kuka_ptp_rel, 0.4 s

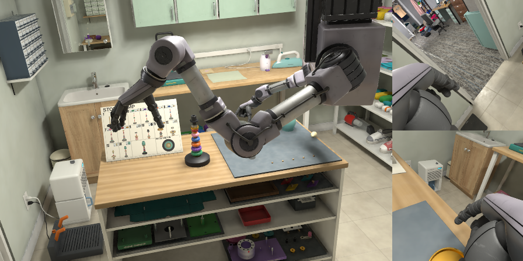R joints -13 54 70 71 -26 20, 390 -662 85, 22 31 -92, 79 -62 -3, 61, tips 15 -5 124, 25 99 126, 5 44 74, -11 40 66, -27 38 59. L joints 57 26 95 27 -114 3, 593 425 535, 0 0 -100, -100 0 0, 96, tips 15 12 123, 26 -105 124, 5 -106 125, -16 -106 122, -40 -102 103. Torso joints 801. Base. Camera 254 1270 901, 19 -89 -41, -98 -18 -8

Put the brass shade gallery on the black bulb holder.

R: PTP_REL {A1 5.54, A2 0.09, A3 -10.32, A4 15.70, A5 -3.67, A6 -20.62}
R: GRIP(61.5)
